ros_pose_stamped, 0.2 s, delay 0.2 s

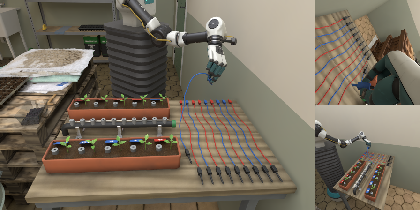R 597 -257 202, -18 -28 -94, 77 -63 4, 0, tips 13 36 123, 16 57 125, 7 45 63, -10 43 56, -22 41 51. Base. Camera 881 -1055 586, -49 69 -53, 81 58 1
pose: {position: {x: 0.5966, y: -0.2572, z: 0.2024}, orientation: {x: 0.893, y: 0.418, z: -0.142, w: 0.090}}
gripper: {position: 0.0000}
thumb: {thumb_x: 0.0128, thumb_y: 0.0359, thumb_z: 0.1234}
index: {index_x: 0.0161, index_y: 0.0569, index_z: 0.1255}
middle: {middle_x: 0.0067, middle_y: 0.0450, middle_z: 0.0631}
ring: {ring_x: -0.0100, ring_y: 0.0433, ring_z: 0.0558}
little: {little_x: -0.0218, little_y: 0.0415, little_z: 0.0512}
base: {forward: 0.0000, left: 0.0000, turn_left: 0.000}

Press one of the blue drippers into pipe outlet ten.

pose: {position: {x: 0.5995, y: -0.2627, z: 0.2614}, orientation: {x: 0.884, y: 0.396, z: -0.221, w: 0.110}}
thumb: {thumb_x: 0.0191, thumb_y: 0.0661, thumb_z: 0.1092}
index: {index_x: 0.0227, index_y: 0.0247, index_z: 0.1082}
middle: {middle_x: 0.0066, middle_y: 0.0444, middle_z: 0.0632}
ring: {ring_x: -0.0102, ring_y: 0.0436, ring_z: 0.0555}
little: {little_x: -0.0212, little_y: 0.0408, little_z: 0.0513}
